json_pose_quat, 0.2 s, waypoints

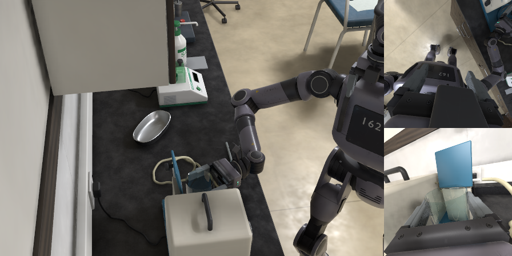R 551 -398 1000, 92 -38 3, -38 -92 0, 86. L 276 -46 1331, 0 0 -100, 0 -100 0, 94. Camera 1410 218 2161, -60 -45 -66, -60 80 0
{"right": {"position": [0.551, -0.398, 1.000], "rotation": [0.141, 0.685, -0.135, 0.702], "gripper": 0.086}, "left": {"position": [0.276, -0.046, 1.331], "rotation": [0.000, 1.000, 0.000, 0.000], "gripper": 0.094}}

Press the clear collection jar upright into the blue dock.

{"right": {"position": [0.551, -0.398, 0.988], "rotation": [0.139, 0.683, -0.137, 0.704], "gripper": 0.076}}
